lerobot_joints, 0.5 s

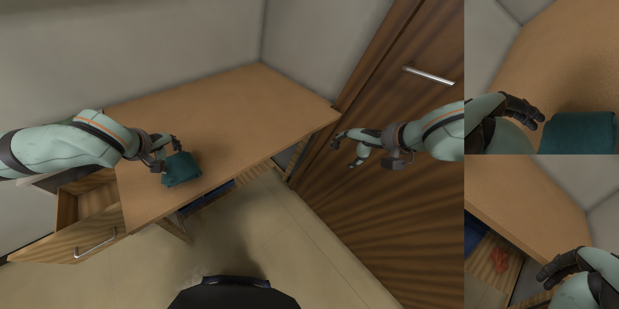R joints 50 92 -25 127 94 -71 56, 511 -280 864, 0 0 -100, 94 33 0, 49, tips 12 9 104, 17 71 105, 3 70 105. L joints 76 80 -49 138 87 -94 98, 485 191 859, 0 0 -100, -99 15 0, 68, tips 12 1 105, 18 -80 105, 3 -79 105. Torso joints 115. Base. Head 3 34. Camera 241 4 1206, 61 4 -79, 5 -100 -2
{"right_j1.pos": 49.8, "right_j2.pos": 91.8, "right_j3.pos": -25.2, "right_j4.pos": 126.7, "right_j5.pos": 93.9, "right_j6.pos": -71.3, "right_j7.pos": 55.9, "right_grip.pos": 61, "right_thumb_x.pos": 12.4, "right_thumb_y.pos": 8.6, "right_thumb_z.pos": 104.2, "right_index_x.pos": 17.5, "right_index_y.pos": 70.7, "right_index_z.pos": 104.9, "right_middle_x.pos": 3.1, "right_middle_y.pos": 70.3, "right_middle_z.pos": 104.7, "left_j1.pos": 75.7, "left_j2.pos": 80.0, "left_j3.pos": -49.2, "left_j4.pos": 137.8, "left_j5.pos": 87.5, "left_j6.pos": -93.9, "left_j7.pos": 98.4, "left_grip.pos": 85, "left_thumb_x.pos": 12.5, "left_thumb_y.pos": 1.4, "left_thumb_z.pos": 104.6, "left_index_x.pos": 18.0, "left_index_y.pos": -80.0, "left_index_z.pos": 105.4, "left_middle_x.pos": 3.1, "left_middle_y.pos": -79.3, "left_middle_z.pos": 105.1, "t1.pos": 114.9, "forward.pos": 0.0, "left.pos": 0.0, "turn_left.pos": 0.0, "pan.pos": 3.0, "tilt.pos": 34.4}

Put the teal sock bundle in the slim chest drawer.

{"right_j1.pos": 49.8, "right_j2.pos": 91.9, "right_j3.pos": -25.1, "right_j4.pos": 126.7, "right_j5.pos": 93.9, "right_j6.pos": -71.3, "right_j7.pos": 55.8, "right_grip.pos": 61, "right_thumb_x.pos": 12.5, "right_thumb_y.pos": 8.4, "right_thumb_z.pos": 104.2, "right_index_x.pos": 17.4, "right_index_y.pos": 70.9, "right_index_z.pos": 104.9, "right_middle_x.pos": 3.1, "right_middle_y.pos": 70.5, "right_middle_z.pos": 104.7, "left_j1.pos": 86.5, "left_j2.pos": 72.8, "left_j3.pos": -59.8, "left_j4.pos": 137.1, "left_j5.pos": 95.1, "left_j6.pos": -115.8, "left_j7.pos": 133.5, "left_grip.pos": 100, "left_thumb_x.pos": 12.4, "left_thumb_y.pos": 9.2, "left_thumb_z.pos": 103.6, "left_index_x.pos": 18.1, "left_index_y.pos": -88.2, "left_index_z.pos": 104.4, "left_middle_x.pos": 3.1, "left_middle_y.pos": -88.3, "left_middle_z.pos": 105.2, "t1.pos": 114.9, "forward.pos": 0.1, "left.pos": 0.0, "turn_left.pos": 0.0, "pan.pos": 2.8, "tilt.pos": 34.4}
